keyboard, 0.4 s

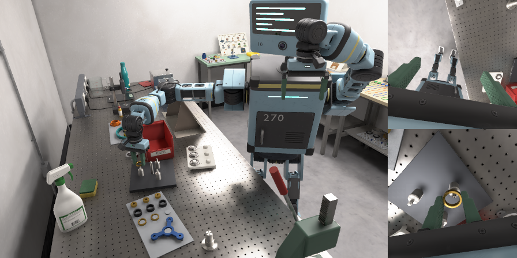R -296 737 1108, 0 100 2, -94 0 34, 32. L 345 356 893, 0 100 0, -98 0 18, 110. Base. Camera 833, -2 46 89, 100 5 0

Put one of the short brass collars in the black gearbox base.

R> a1 f10 w4 x9
